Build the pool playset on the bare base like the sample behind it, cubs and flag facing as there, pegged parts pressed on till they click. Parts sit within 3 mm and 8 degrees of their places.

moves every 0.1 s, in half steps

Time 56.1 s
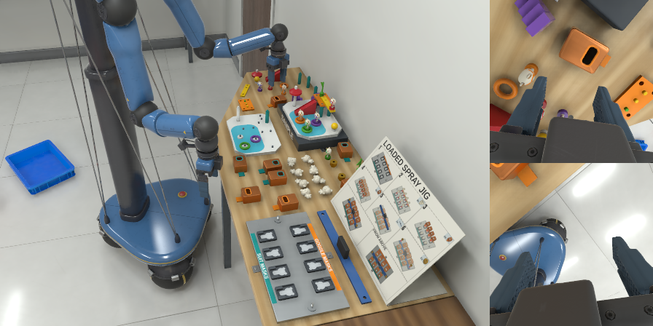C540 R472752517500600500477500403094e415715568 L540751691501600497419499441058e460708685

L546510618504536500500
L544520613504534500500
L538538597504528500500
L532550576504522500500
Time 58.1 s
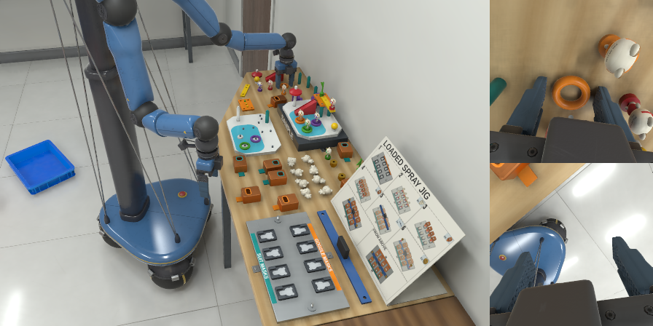C540 R472752517500600500477500403094e415715568 L551774718499600499406499467058e476699697

hold
L500498500500500498480
hold
hold
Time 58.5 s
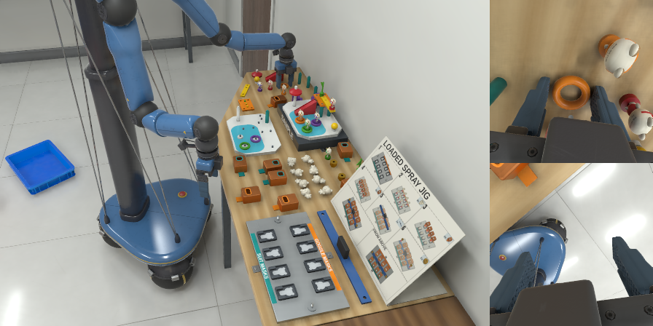C540 R472752517500600500477500403094e415715568 L551774718500600500406500467044e475699697

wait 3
L500500500500500500495
hold
hold
L500492500
L500480500
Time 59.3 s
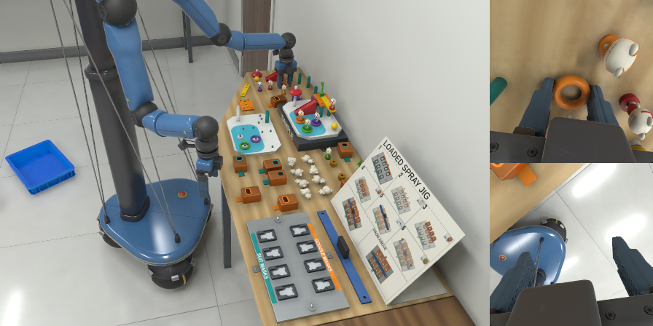C540 R472752517500600500477500403094e415715568 L551773718500600500406500467043e475699697

L498458498
L495438493
L486438476500498502500
L477450453500496502500
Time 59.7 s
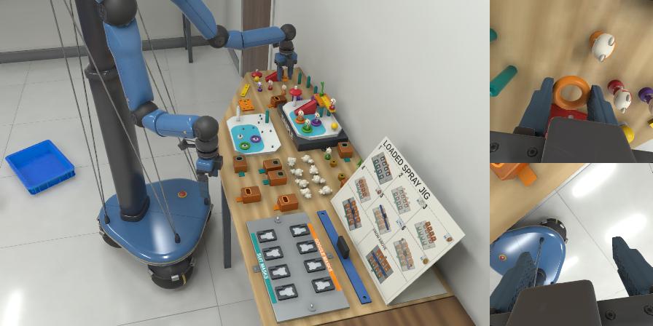C540 R472752517500600500477500403094e415715568 L550763717501600500406501467043e472701695

L462470424500494500500
L450488400500494500500
L444500385500492502500
L440500381500492502500
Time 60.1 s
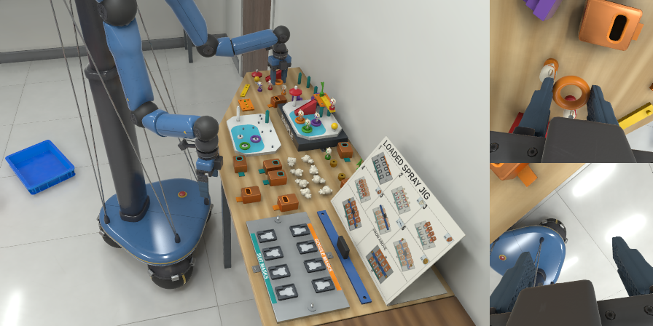C540 R472752517500600500477500403094e415715568 L540758695500600500408500462043e461708687

L439500379498492500500
L441502379498492500500
L440502381498492502500
L439502379498492502500
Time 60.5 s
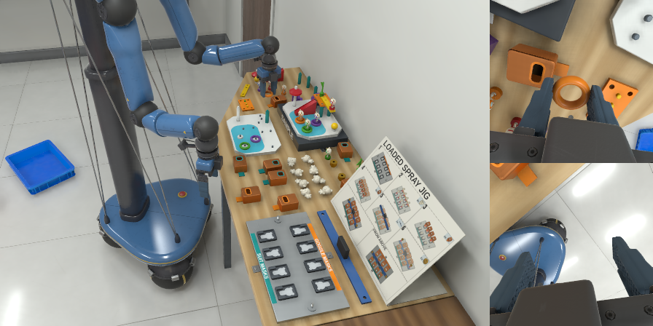C540 R472752517500600500477500403094e415715568 L527758669500600500410500456043e448712680

L441502379500492500500
L441500379500490500500
L441500379498490502500
L441502379498492502500
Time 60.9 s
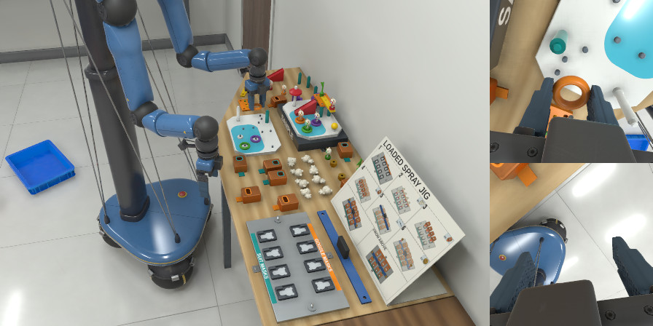C540 R472752517500600500477500403094e415715568 L514758643500600500413501450043e442713675

L441502379498492502500
L442506381498492500500
L449524396498492500500
L459540417
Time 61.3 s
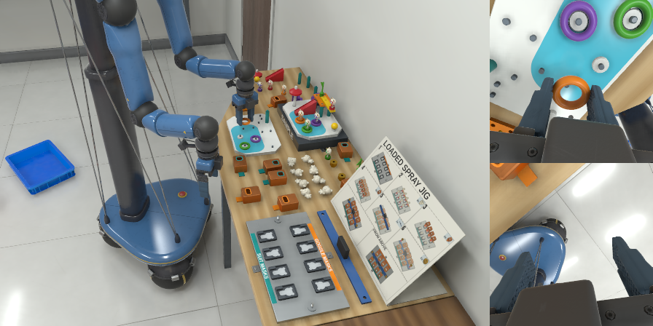C540 R472752517500600500477500403094e415715568 L503759620501600500416501446043e441713669

L473538447500496502500
L487526472
L495514489
L498504498498500500500
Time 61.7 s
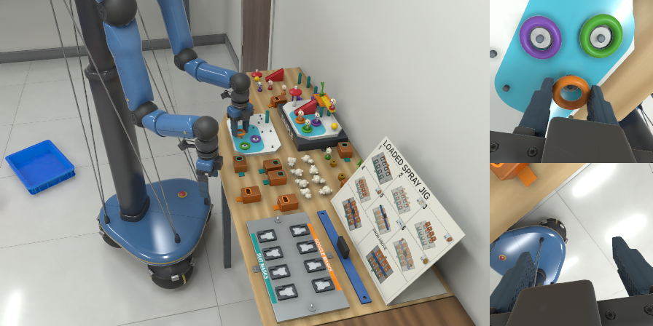C540 R472752517500600500477500403094e415715568 L498766610500600500418500443043e441712666

L500500500
L500500500
hold
L502506500
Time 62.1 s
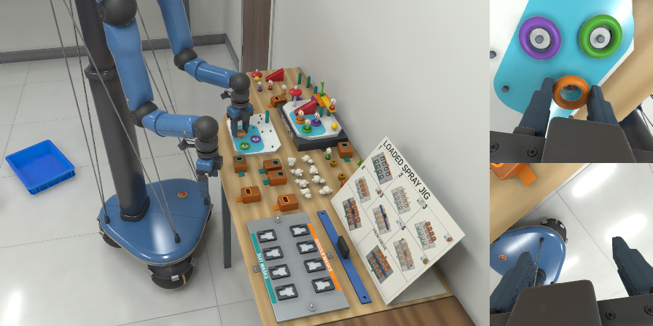C540 R472752517500600500477500403094e415715568 L498766610500600500418500443043e441712667

L502510502
L502512502
L500514500
L500512500
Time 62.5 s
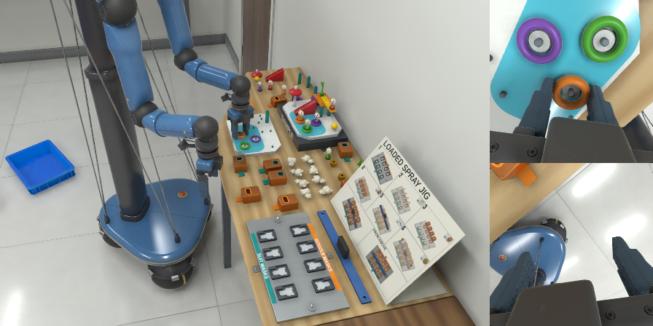C540 R472752517500600500477500403094e415715568 L498769610500600500418500443043e441712667

L500508500
L500504500
L500502500
hold
hold
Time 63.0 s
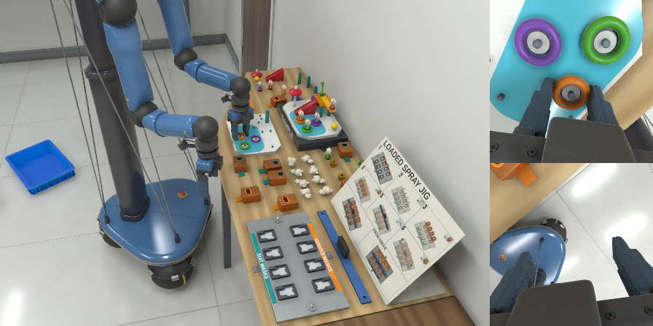C540 R472752517500600500477500403094e415715568 L498770610500600500418500443043e441712667

hold
L500500500500500500510
hold
hold
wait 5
